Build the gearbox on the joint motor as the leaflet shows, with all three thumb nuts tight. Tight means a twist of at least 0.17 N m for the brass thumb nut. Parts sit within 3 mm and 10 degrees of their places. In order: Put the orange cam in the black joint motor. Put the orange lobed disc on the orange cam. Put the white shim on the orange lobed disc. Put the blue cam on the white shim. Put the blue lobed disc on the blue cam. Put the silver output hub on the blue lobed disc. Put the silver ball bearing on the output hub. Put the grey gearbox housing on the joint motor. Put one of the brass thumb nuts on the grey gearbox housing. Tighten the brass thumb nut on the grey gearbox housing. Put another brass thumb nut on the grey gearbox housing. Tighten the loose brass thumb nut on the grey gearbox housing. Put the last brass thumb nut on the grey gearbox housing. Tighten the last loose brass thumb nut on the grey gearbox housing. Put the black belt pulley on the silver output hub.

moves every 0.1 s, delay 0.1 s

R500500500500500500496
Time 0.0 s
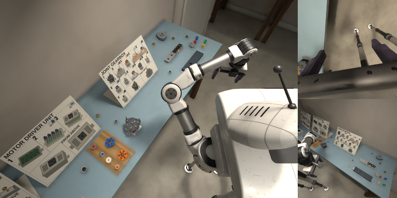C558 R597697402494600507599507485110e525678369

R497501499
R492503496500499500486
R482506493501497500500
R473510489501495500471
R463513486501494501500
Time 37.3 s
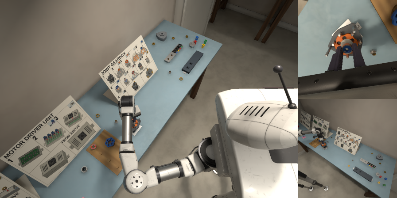C558 R473757366502600500410502455023e485711278

R500509500
R500511499
R500510499
hold
R500502500
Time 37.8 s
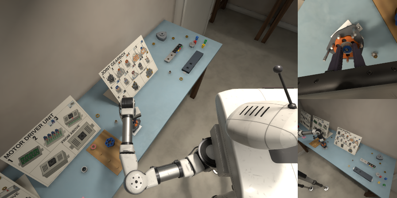C558 R473761366502600500410502456023e485712278

hold
hold
R500501500500500500514
R500501500500500500508
hold
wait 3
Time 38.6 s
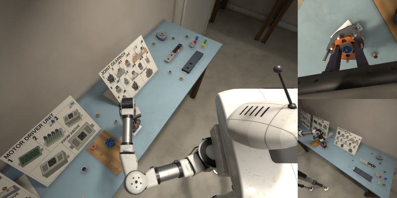C558 R473761366502600500410502456031e485713278

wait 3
R499494500
R499486500
R500475500
R500468500
R496467498500498499500
R490472495499495498515
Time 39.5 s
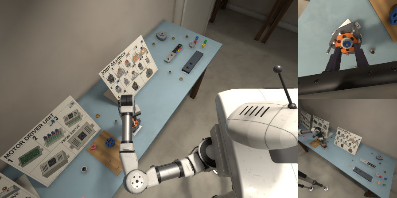C558 R473750366501600501410502455031e486707279

R482482491498491498500
R475490487497488497529
R469498483497484496500
R465503481497482496540
R463506480496482497531
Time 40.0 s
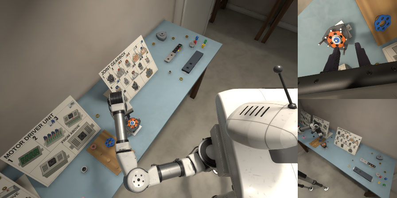C558 R463744361507600498419504441043e487704279

R463506481495482497518
R464505481495482497500
R465506481495481497500
R466508481494482497500e499491512
R468509483494482498500e499489514
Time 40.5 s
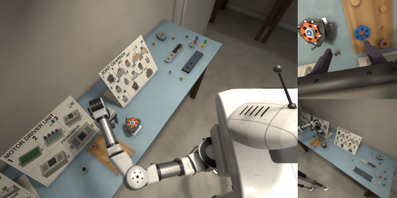C558 R445747351515599494443503418076e486705281

R474509486495484498500e498495513
R481512489496486499500
R490518494496489499500
R498524497497492499500
R503528498498495499500
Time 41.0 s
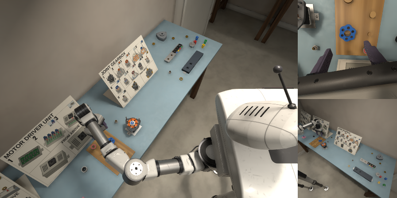C558 R434754344521597489468496405076e484705287

R505529497499497500500
R505524498499498500500
R504517498
R502509499
hold
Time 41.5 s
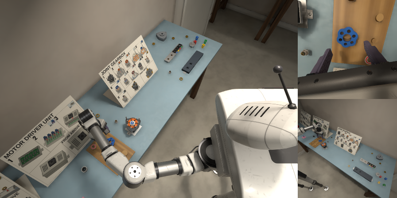C558 R436766343523597488473495404076e484710284

R500500500
hold
R500501500
R501506499
R503513498
R505519497
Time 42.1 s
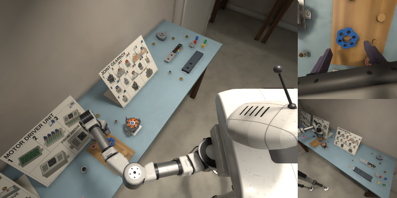C558 R436768343522597488472495404076e484711283

R505522497
R505520497
R503516498
R502509499
hold
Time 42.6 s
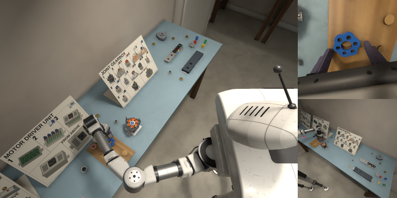C558 R438777342522597488472495404076e484715280

hold
R500499500500500500482
hold
R500500500
hold
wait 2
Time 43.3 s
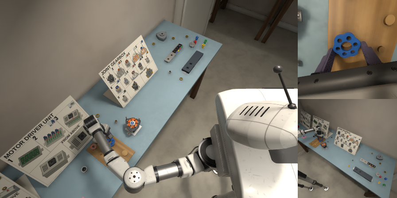C558 R438777342522597488472495404062e484715280

hold
R500500500500500500495
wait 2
R500489500
R500476500
R501466501499499500500
R503464502499496501500
R507464505499491502500
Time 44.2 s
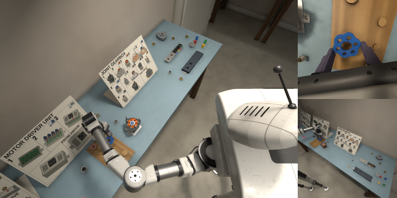C558 R439765342522597488475494403062e485709281

R511465507498486503500
R517469510497479505500
R521472513497472506500e509474496
R524478515497466507500
R526483517497463507500
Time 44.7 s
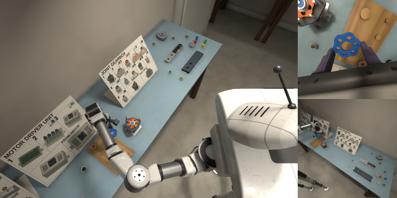C558 R446751347518598490509489401062e488700280

R528488518497462507500
R528491518498462507500e506489495
R528492518499461507500e502500494
R527494518500461507500e500504496
R527494518500461506500e499505498
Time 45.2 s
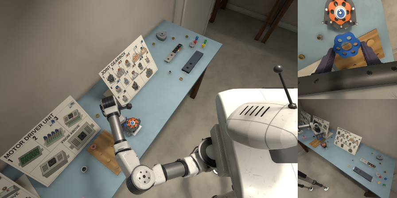C558 R461745357508600495575491434062e492692277

R527495517500462505500e500500500
R525501515501465505500e497505501
R521508513501471504500e497507500
R514516509502480502500e497508500
R507521505501489501500e498506499
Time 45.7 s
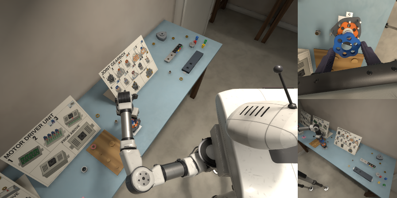C558 R472747364501600499598499483062e491695277

R503524502e497508499
R501524501500498500500e496510499
R500516500
hold
hold
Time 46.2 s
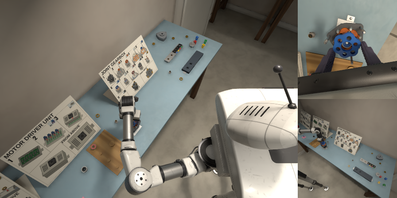C558 R473756365501600499599499487062e489698277

hold
R500505500
R500510500
R500512500
R500510500
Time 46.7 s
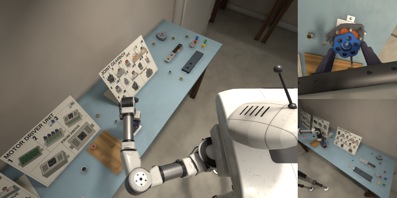C558 R473759365501600499599499487062e489699277

R500506500
hold
R500500500
hold
R500500500500500500514
R500500500500500500509
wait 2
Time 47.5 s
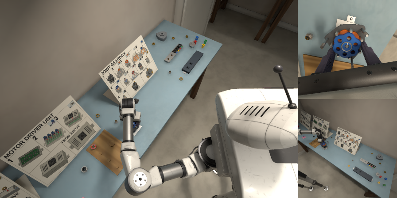C558 R473761365501600499599499487062e489700277

hold
hold
hold
hold
R500494500
R500486500
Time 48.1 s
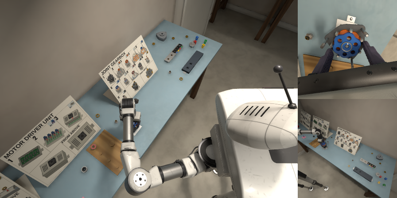C558 R473761365501600499599499487071e489700277

R500476500
R500469501
R503468505502499501500
R507473509504498502492
R513484516507496503500e497507501
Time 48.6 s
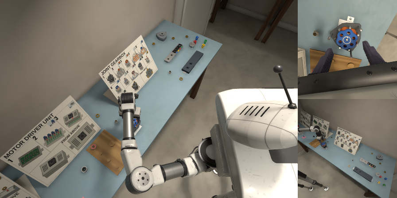C558 R474746366499600502599501489071e491694277

R517494524510494504485e493516502
R522503531513492504500
R525506534515490504478
R527508535516490504500
R526508536517491504492
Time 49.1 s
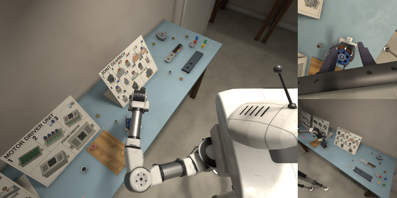C558 R485747381490597523599509504049e488698279

R526508536517491503500
R527508536517491503495
R527508535517491503500
R527508535517491502500
R527507535518492501500e492509522
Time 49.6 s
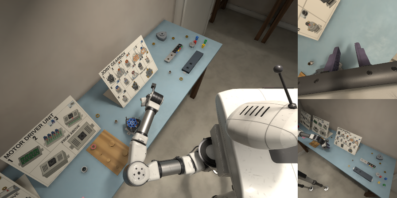C558 R498751400478586547596511524036e486699286

R527507535518493501500e491513527
R526507534518493501500
R525506532517493500500
R522505527515494500500
R517504522512496500500
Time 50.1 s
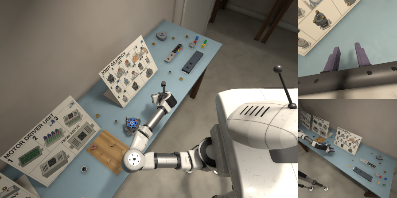C558 R511754417470568567592503538036e481707301

R512503516508497500500
R508502510505498500500
hold
R501500501501500500500
hold
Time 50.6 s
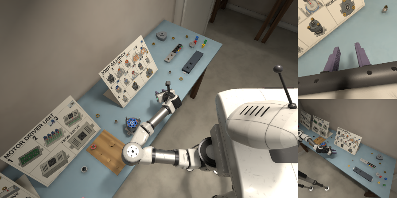C558 R515755421468562571591500541036e480711307

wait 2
B500498499
B499494497
B499489494
B498484492
B498480489
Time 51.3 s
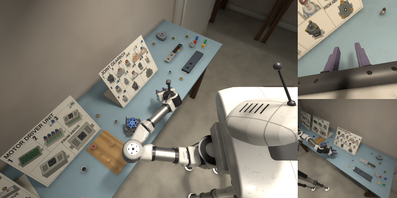C558 R517755427469562572592500539036e481711313

B497476487
B497472485
B496468483
B496465481
B496463480
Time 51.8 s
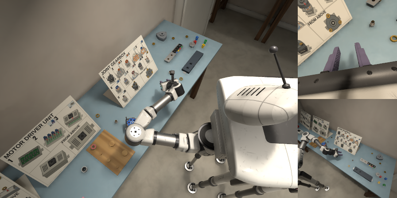C558 R525755447473562573594500534036e483711336

B495460479
B495458477
B494456476
B495454475
B494453475
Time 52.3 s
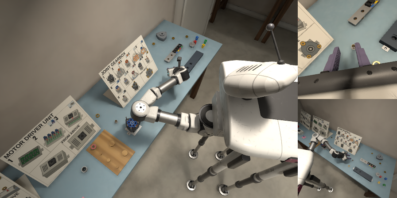C558 R538755474479562575596500527036e487711362

B494453475
B494454475
B495454476
B495455476
B495456477
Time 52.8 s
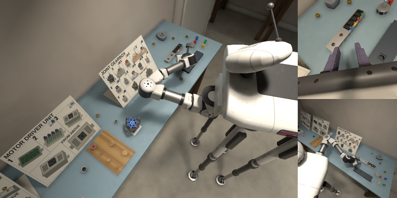C558 R558755508486562577598500518036e498711405

B495459477
B495461479
B495464480
B496466482
B497470484
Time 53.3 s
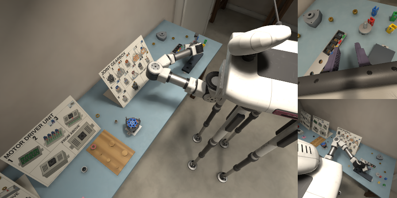C558 R576755532492562578599500511036e508711434

B497474486
B497478488
B498482490
B499487493
B499491496
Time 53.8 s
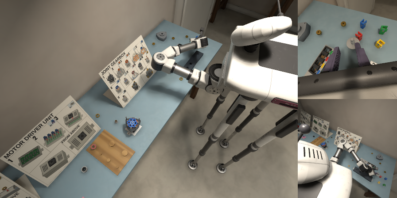C558 R586755544494562578600500507036e514711448

hold
hold
hold
hold
hold
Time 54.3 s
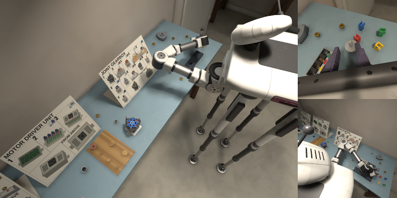C558 R587755546495562578600500507036e515711450

R502503499
R503507499
R503511502
R502512505
R501510506
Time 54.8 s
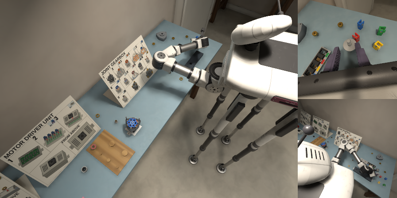C558 R588758547495562578600500507036e515714452

R501507506
hold
R500501501
hold
hold
R500503504
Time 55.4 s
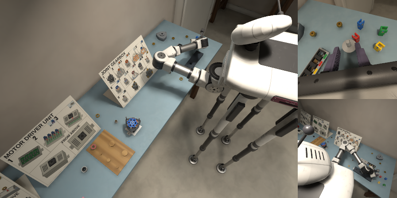C558 R588760548495562578600500506036e516715454

R499506508499500500500
R499510513
R500511515499500500500
R500512516
R499511515
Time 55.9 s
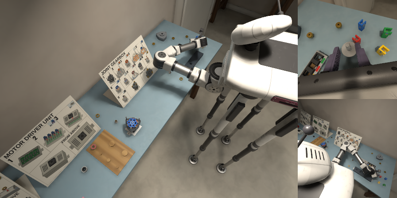C558 R588765554495564577600500507036e517718458

R499510512e503503507
R499507509
R500504505
hold
hold
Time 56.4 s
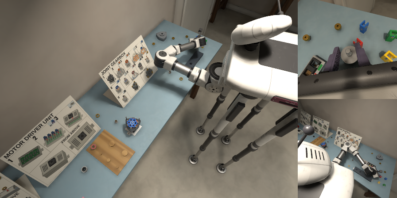C558 R587768558495563577600500507036e518719461

R500500499500500500472
hold
R500500500
hold
hold
hold
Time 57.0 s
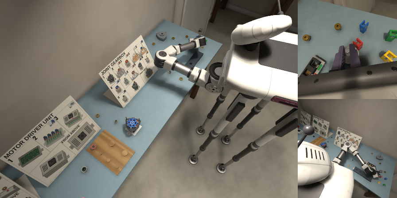C558 R587768558495563577600500507011e518720460

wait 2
R499495499500500500490
R499488497
R497478495
R497472494
R496468494
